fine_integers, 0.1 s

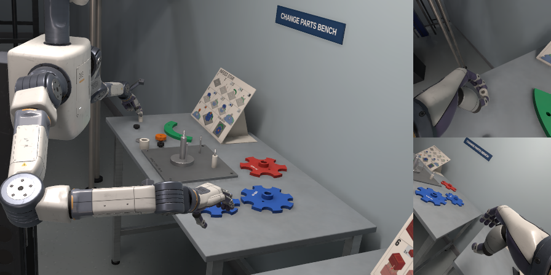R 559 -320 213, 31 40 -86, 53 68 50, 56, tips 15 11 125, 21 82 126, 4 82 125, -12 83 122, -27 85 109. L 160 944 46, 48 14 -87, 29 -96 0, 14, tips 15 -34 123, 24 -63 125, 6 -64 124, -10 -40 62, -21 -40 56. Base. Camera 548 -1542 887, -2 94 -35, 100 5 8
55915,-32035,21344,9360,27252,7363,5577,1455,1141,12468,2097,8191,12570,406,8247,12538,-1244,8270,12173,-2726,8462,10938,15987,94381,4607,-29312,-4322,-7881,1407,1534,-3401,12325,2365,-6255,12472,646,-6361,12442,-959,-4022,6212,-2118,-3964,5615,0,0,0

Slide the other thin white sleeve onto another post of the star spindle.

55912,-32046,21345,9359,27252,7363,5576,1461,1116,12469,2096,8205,12571,405,8244,12541,-1245,8257,12171,-2740,8436,10880,15990,94380,4631,-29309,-4321,-7885,58,1641,-4670,11892,2268,-5640,12308,584,-5627,12160,-958,-4017,5915,-2017,-4013,5476,1,-1,1
